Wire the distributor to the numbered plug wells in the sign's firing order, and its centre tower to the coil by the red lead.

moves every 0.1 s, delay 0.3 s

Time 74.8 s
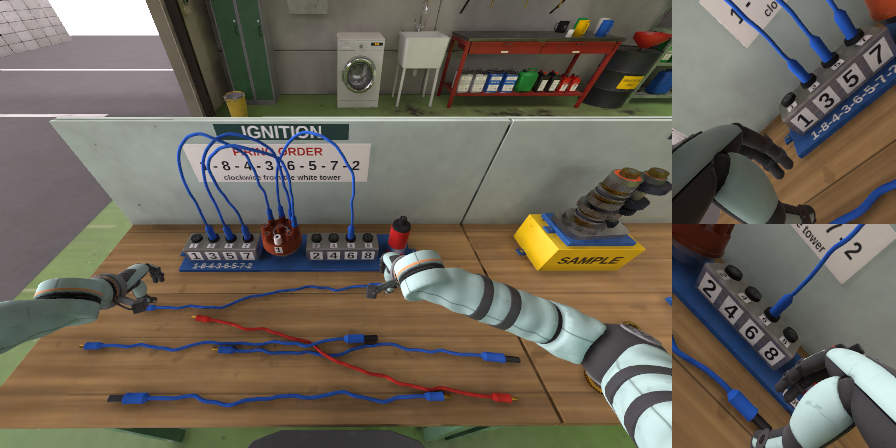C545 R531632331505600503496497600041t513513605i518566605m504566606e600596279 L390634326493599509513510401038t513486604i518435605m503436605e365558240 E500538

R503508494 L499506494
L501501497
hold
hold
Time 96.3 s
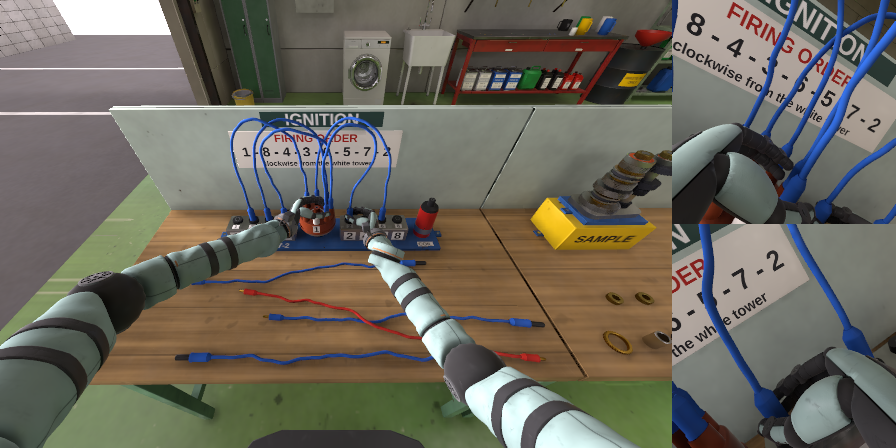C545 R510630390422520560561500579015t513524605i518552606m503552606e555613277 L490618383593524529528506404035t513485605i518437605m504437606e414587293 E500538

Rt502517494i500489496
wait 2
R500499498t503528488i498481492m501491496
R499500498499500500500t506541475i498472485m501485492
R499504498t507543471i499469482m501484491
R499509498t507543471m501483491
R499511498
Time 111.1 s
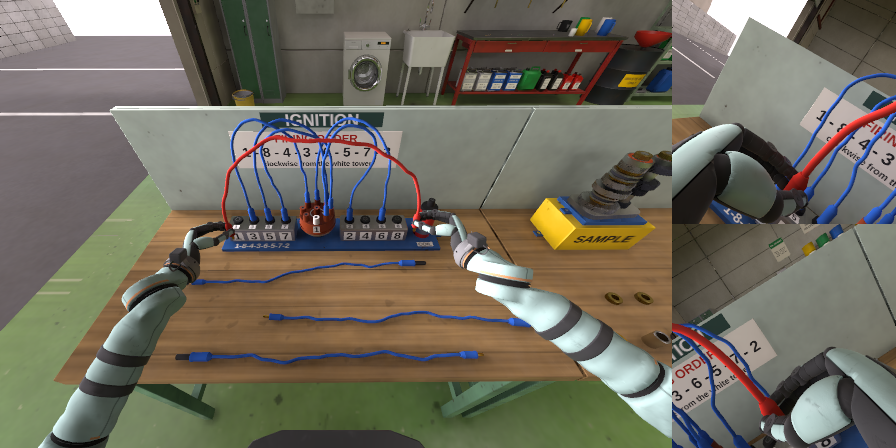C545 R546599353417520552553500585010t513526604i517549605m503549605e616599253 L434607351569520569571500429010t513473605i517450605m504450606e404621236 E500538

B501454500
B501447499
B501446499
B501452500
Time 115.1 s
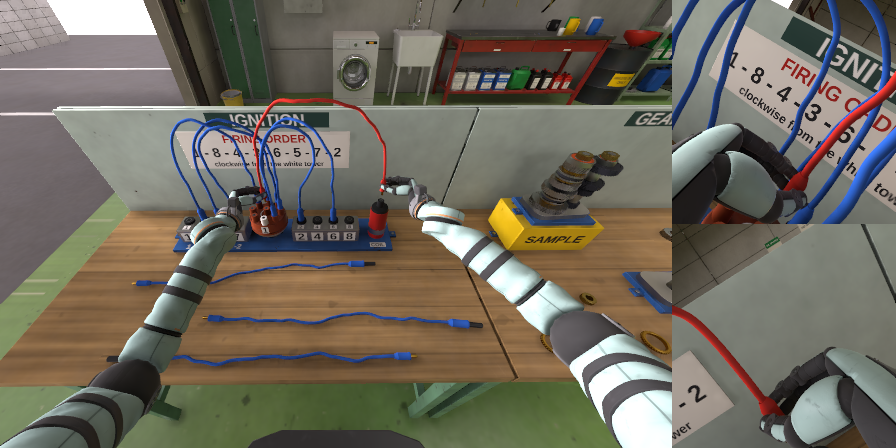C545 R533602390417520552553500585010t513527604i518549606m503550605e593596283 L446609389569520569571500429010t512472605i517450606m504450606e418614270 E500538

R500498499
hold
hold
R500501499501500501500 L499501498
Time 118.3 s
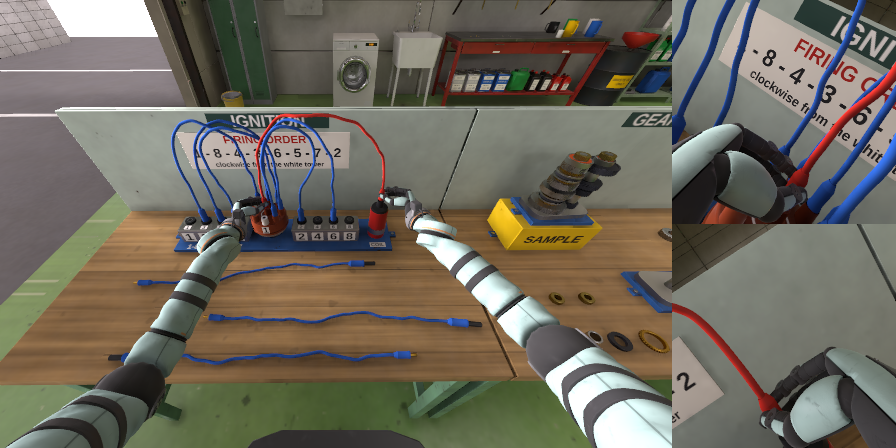C545 R533611392417516553553497585007t516529604i518549605m500549604e586604283 L445618390569521569571499430008t515470604i519450606m503450605e420615271 E500538

L504511500498500502500
L504512500
L504512500497500501500
L504511500
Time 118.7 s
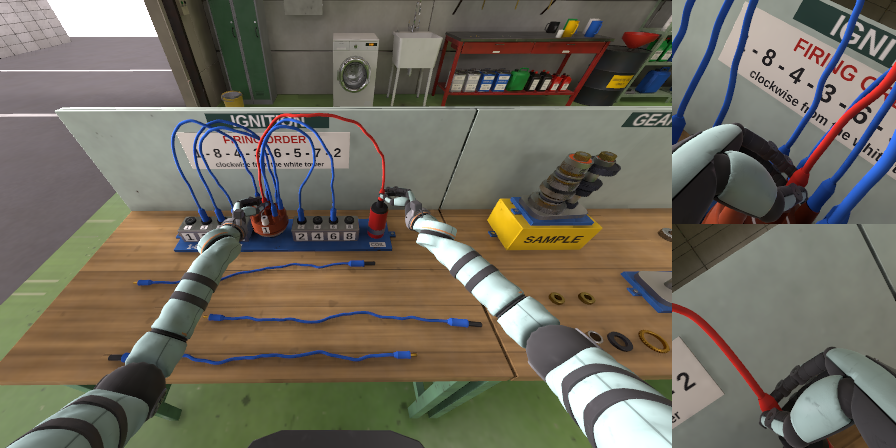C545 R533611392417516553553497585007t516529604i518550606m500549604e586604283 L445619390569521569571500430008t515470604i519450606m503450605e420615271 E500538

R499507499
R499509498499500500500
R499511498500500500500
R499513498 L503507500
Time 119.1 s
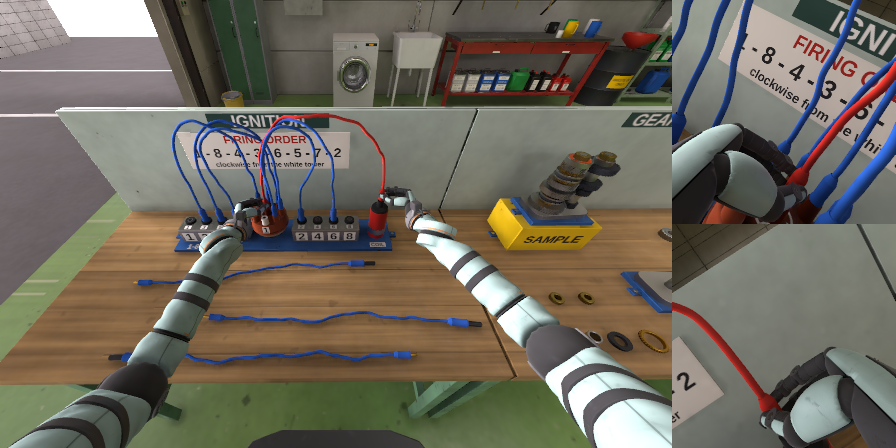C545 R533611392417516553553497585007t516529604i518550606m500549605e586604283 L446620390568523569571500430008t515469604i519449606m503449605e421616271 E500538

R498513499499500499500 L503505501
R497512498 L503505501
hold
R498509498
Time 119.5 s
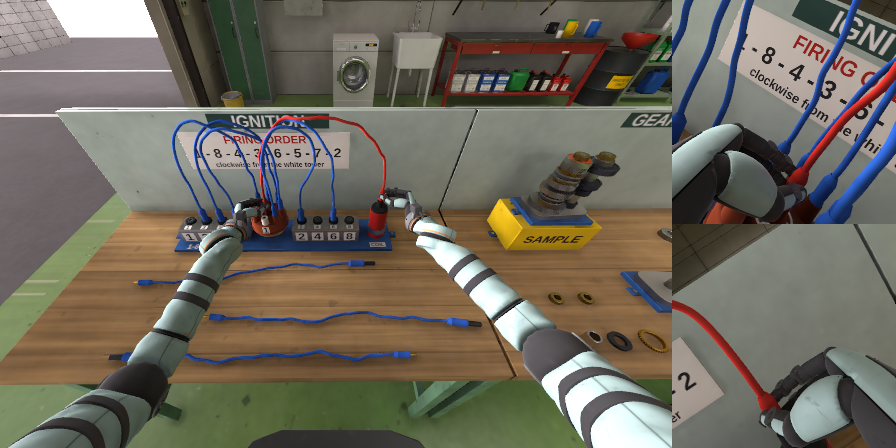C545 R533613392417515553553495585007t516530604i519550606m500549604e584606282 L446620390568523569571500430008t515469603i519449606m503449605e421616272 E500538

R498509499 L503504500
R499505499 L502502501e496498501
R499501500 L502499501
R499498500 L502497500
R500496500 L501496500
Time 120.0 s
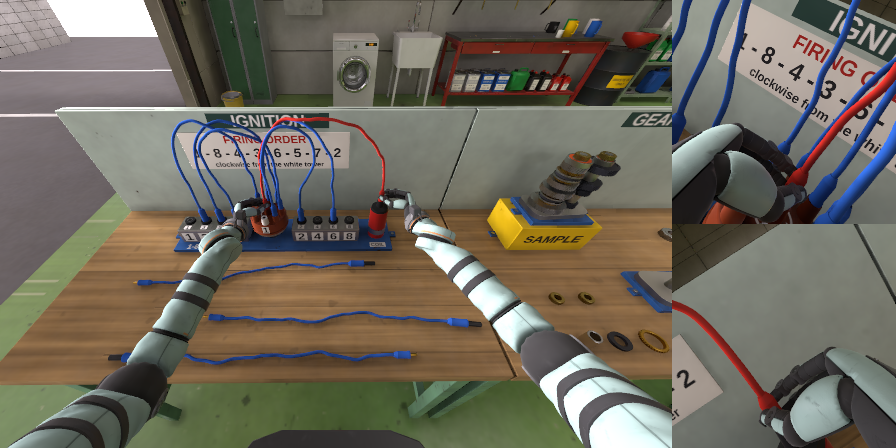C545 R533613391417515553553494584007t516530604i519550606m500550604e584606281 L446619390568523569571500430008t515469603i519449606m503449605e421616271 E500538

R500496500
hold
hold
R499498499t502524489i499483492m503492496 Lt503476489i499517493m501509496
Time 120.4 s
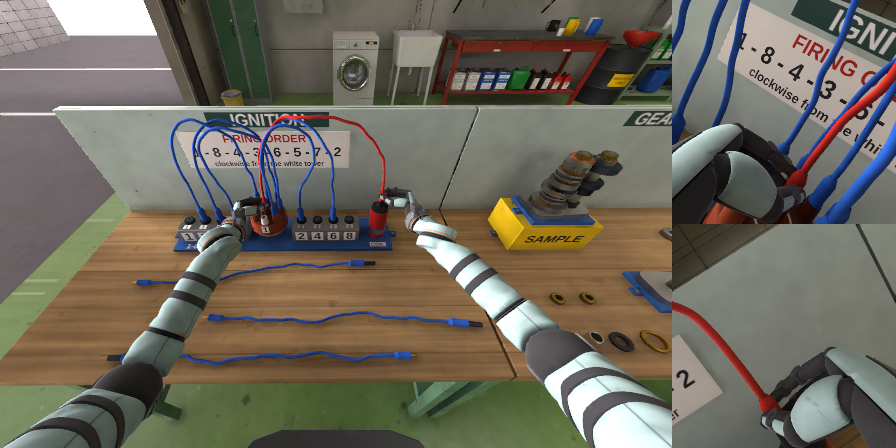C545 R533612390417516553553495585007t515529604i518549606m500549604e586605280 L446619389568524569571499430008t513470604i518450606m502449605e419615270 E500538

Rt501500500i500499500m500499500 L501498500t501500500i500501500m500501500
R500498499t500499500i499501500m500501500 L501498499t500501500i500499500m500499500
R502497497t500499500i499502500m499502500 L499498497t500501500i499498500m500498500
R509496493t500499499i499502499 L493496491t500501499i499498499m500498499
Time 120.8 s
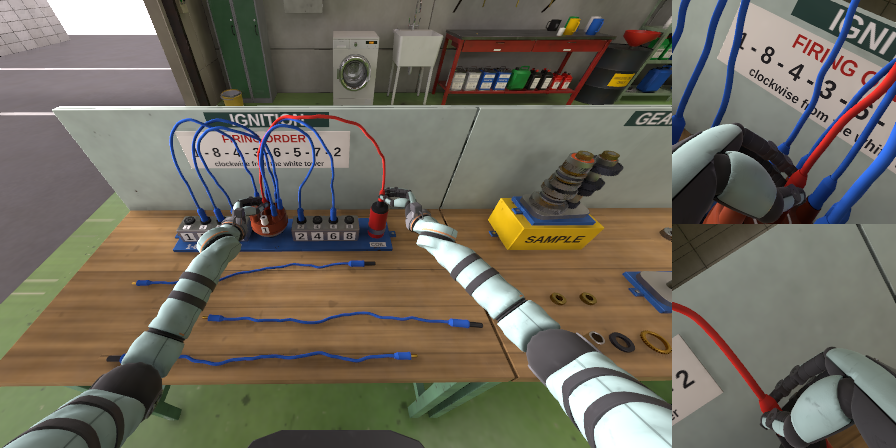C545 R533612390417516553553496585008t515528604i520550606m501549604e586605280 L446619388568524569571499430009t513470604i519450606m502449605e419615269 E500538

R518493487t500499499i500502499m499502499 L486493484t500501499i499498499m500498499
R525491479500499498500t499493500i499508500m500508500 L480490476500501501500t500508500i499492500m500492500
R530490473499499496500t499489500i500512500m502512500 L477490469499502504500t500511501i500491500m501491501
R529491464496498490500t499490501i500510500m502510501e550472480 L481492462496505510500t500509501i500493500m501494501
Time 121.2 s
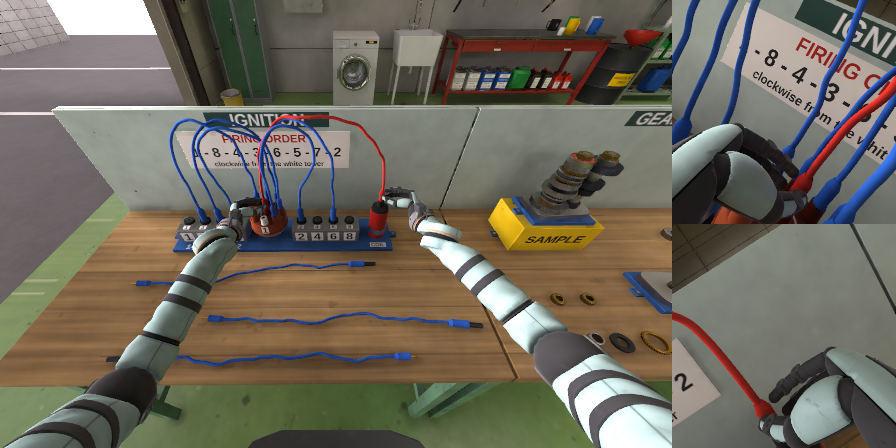C545 R537610387417516553553496585013t514526604i518552605m500552604e591604277 L442617385568524569571499430014t513473604i518447605m502446605e415616266 E500538

R526494455493496483500i500505500m502506501 L486494458494508516500
R523499453492495480500t499498501m502502501 L490497457493509520500
R520502455492495478500 L493501459492510521500
R517505460491495478500m502500500 L494504464491511521500e461468487
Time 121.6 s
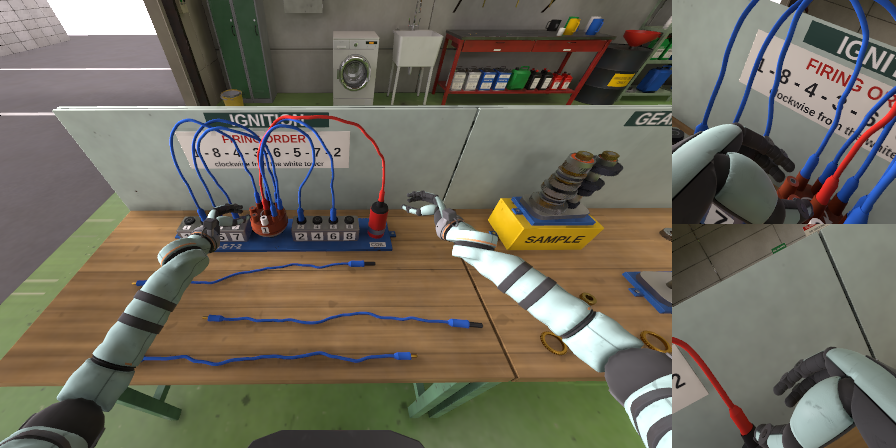C545 R548607375418528550551493586033t513517604i518563605m501562605e606598271 L434615371568535564567504426031t513482604i518439605m503439606e403615257 E500538

R515509465491495478500 L495507469491511522500e467466492
R514512468491495477500 L495509472491510522500e474469496
R513514470491495477500 L496510474491510522500e479471498
R512515472491494477500 L497511475491510522500e484474501
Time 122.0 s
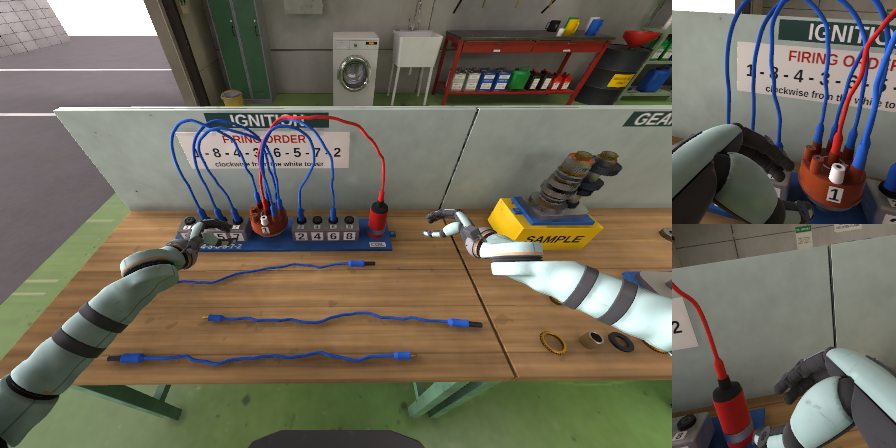C545 R557610356430559540542489590035t513515605i518563606m503563606e624578263 L431617354561563549553514416032t513483604i518438605m503439606e385604248 E500538

R510515474491494477500 L497511476492510521500e487477502
R509517474491495478500 L497513477492510521500
R509517474491496478500 L497513478491510521500
R509517475491495477500 L498512478491510521500
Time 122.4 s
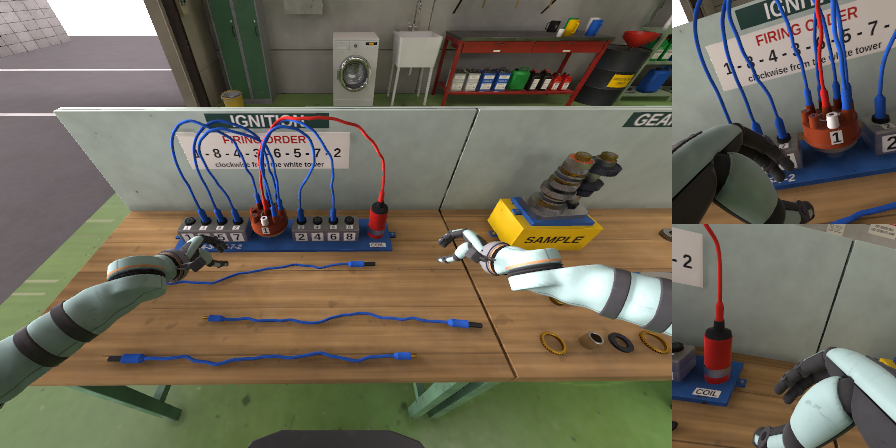C545 R563618343453584526530488594035t513515605i518563606m504563605e628564260 L429623343542586531535517408032t513483604i518438605m503439606e376592246 E500538

R509517475491495478500 L498512477491510521500
R509517474491496478500 L498513477492509521500
R509519474492496478500 L498514477492509521500
R507523475492496480500e495511510 L499518477492509519500
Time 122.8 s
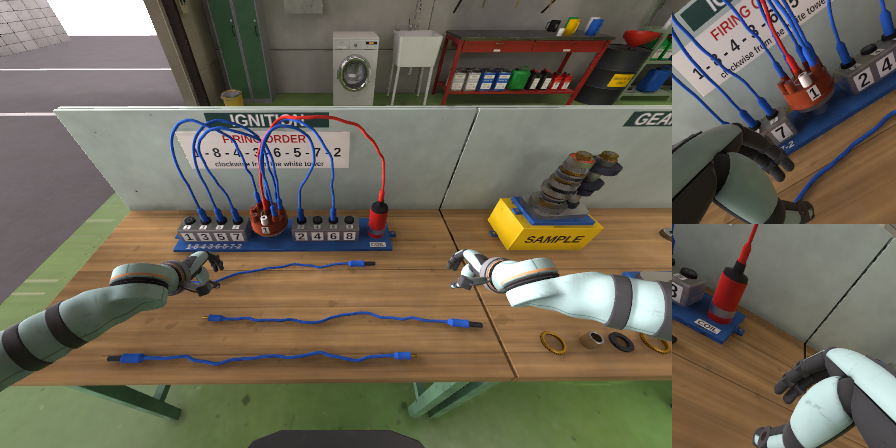C545 R569627331483598512520492598035t513515605i518563606m504563605e628560261 L427629332515598515515512402032t513483604i518438605m503439606e373585248 E500538

R506527476493497483500e493515510 L500524478493507516500
R503526482496498490500 L500524484496504509500
R501522488 L500520490499501503500
R501512493 L500512495
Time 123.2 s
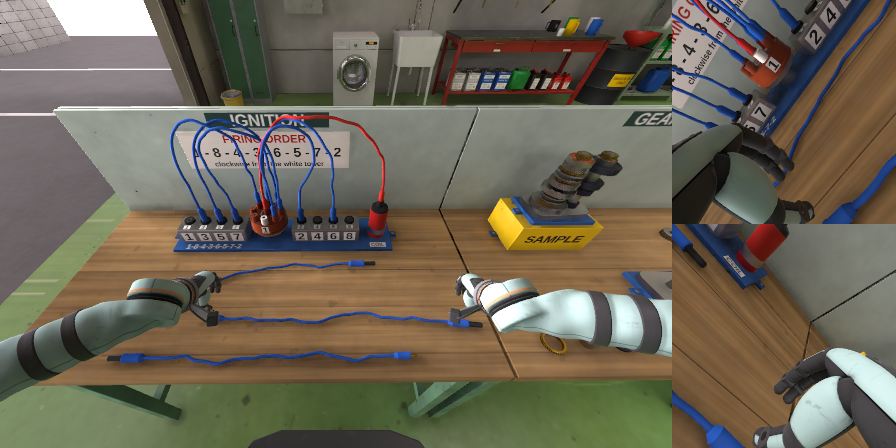C545 R574637320514599500512498599035t513515605i518563606m504563605e626563264 L426638321486599503499502400032t513483604i518438605m503439606e373584250 E500538

R500502498 L500503498500500500500
hold
hold
hold
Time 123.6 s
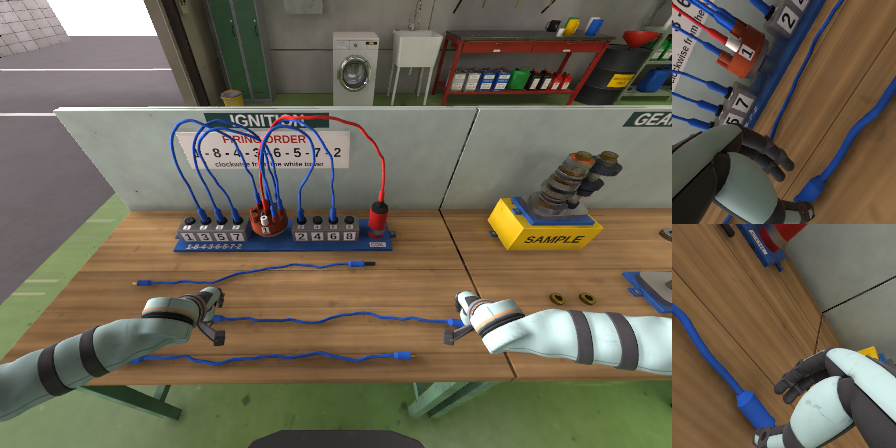C545 R575645316520598498511500599035t513515605i518563606m504563605e625569265 L425645318480598501497500400032t513483604i518438605m503439606e375589249 E500538

hold
hold
L501498500
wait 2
R500499499
hold
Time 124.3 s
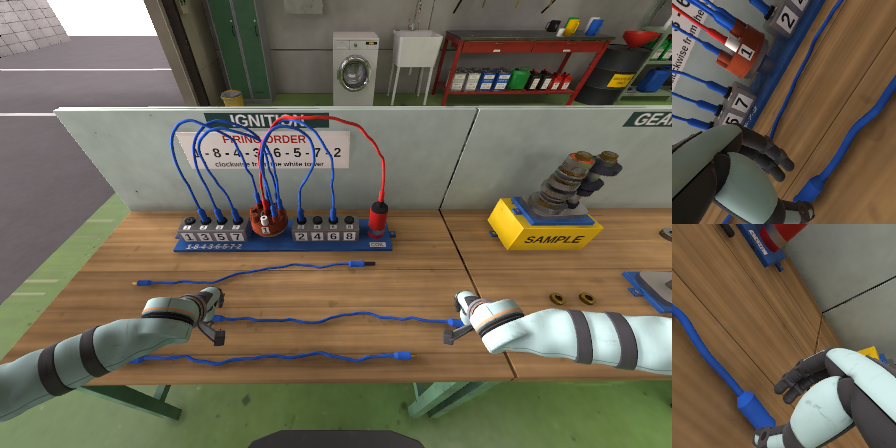C545 R574645316520598498511500599035t513515605i518563606m504563605e625569265 L426645318480598501497500400032t513483604i518438605m503439606e375589249 E500538

R500502499t500506500i500494500m500495500 L499502499t500494500i500505500m500506500
R500507499 L499507499
R500510499t500506500i500494500m500495500 L499510498i500505500m500506500
R500509499t500506500i500494500m500495500 L500510498t500495500i500505500m500506499
R500507499t500505500i500494500m500495500 L500508499i500505500m500506500
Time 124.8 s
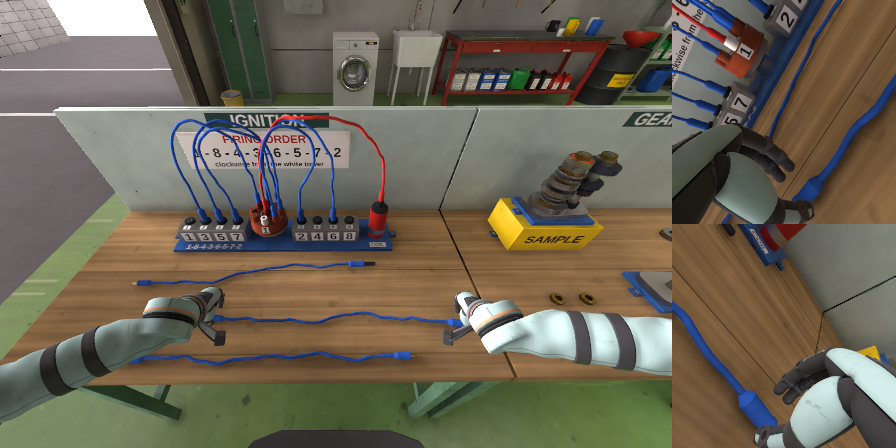C545 R574646316520598498511500599031t513518605i518561606m504561605e625570265 L425646318480598501497500400028t513481605i518440605m503441606e375589249 E500538

R500505499t500505500i500494500m500495500 L500505499t500496500i500505500m500506500
R500502499t500506500i500494500m500495500 L500502499t500496500i500505500m500505500
R500500499t500501500i500499500m500495500 Lt499496500i500505500m500506500
Rt500503499i500497499m500499500 Lt499500500i500506500m500501500
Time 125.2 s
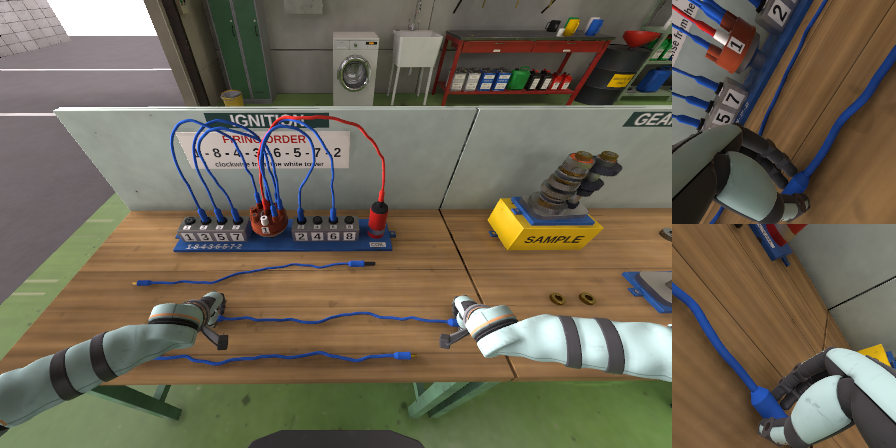C545 R574650316520598498511500599017t513524605i518554606m504555605e624573265 L425651318480598501497500400015t513475605i518446605m503448606e376592248 E500538

Rt501509497i499493497m500498498 Li500507499
Rt501515495i499489496m500496498 Lt500494498i500504498m501504498
Rt502518494i499488496m500495498 Lt501486496i500506497m501506497
R500495500501501502500m500495498 L499497500501499498500t502480494i499509496m501507497
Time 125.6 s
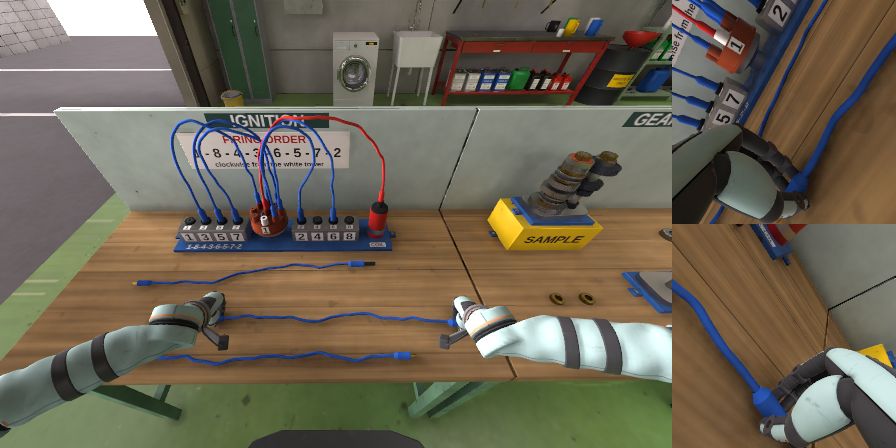C545 R574651316520598498511500599014t513526605i518552606m504553606e624573265 L425651318480598501497501400013t513475605i518450606m503451606e376592248 E500538

R500489502502503505500 L499489503502496495500t502481494m500507497
R499481503504505509500 L499478506505493490500i499510497
R498473505506508513500 L499470509507490486500t501488496i500507498m500506498e491487495
R496469507507510516500 L498467513509488484500
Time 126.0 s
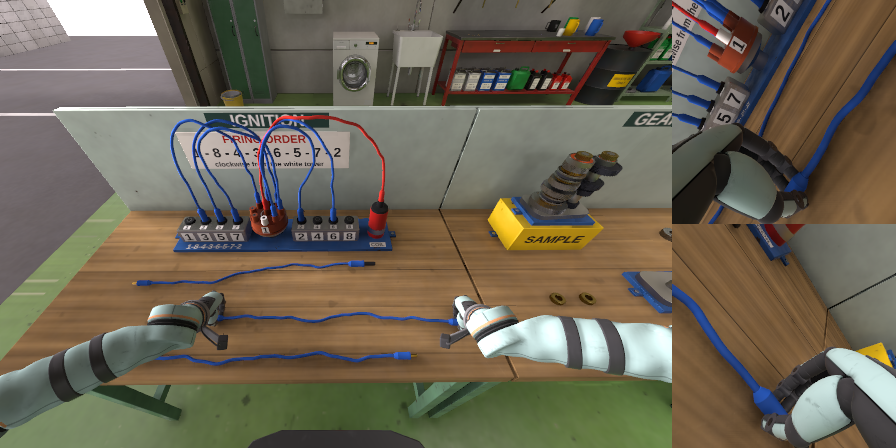C545 R574650316517598498512499599010t513528604i518550605m504551605e624573265 L425650319482598502498502400010t513473605i518450605m504451606e376592247 E500538

R494469508507510518500 L499467516510487482500
R492471509507510518500 L499468517510487481500t501486496i499508497
R491473509507511518500e503488496 L499469517510487481500t501487496i499507497
R489474509507511518500 L499471518510487482500t501485495i499508497m500506497
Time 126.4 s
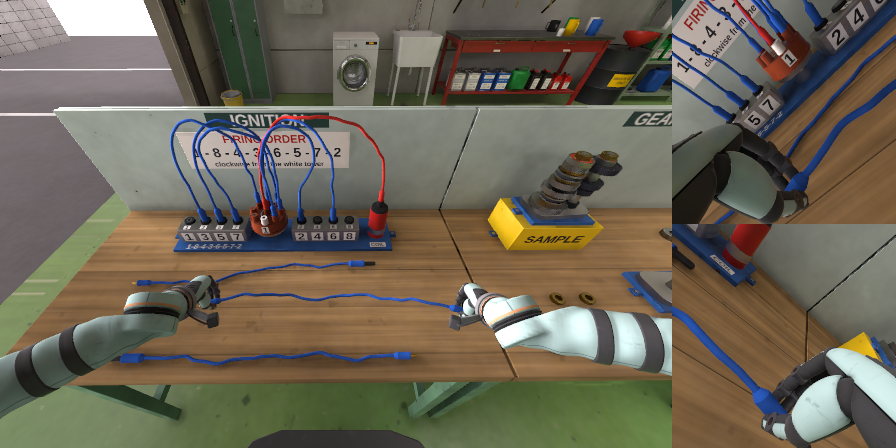C545 R572638319496600506526495596009t512529604i518550605m504551605e628567261 L425638324503599512516512402010t513473605i518450606m503451606e373587245 E500538

R488475510507511518500 L500473519510487482500t501484495i500509497m501507497
R486477510508511518500 L500474519510486481500t502482494i500510497
R486478509508511518500 L501476518510486481500m501507497
R484480509507510518500 L501477517511486482500i499510496e513520501
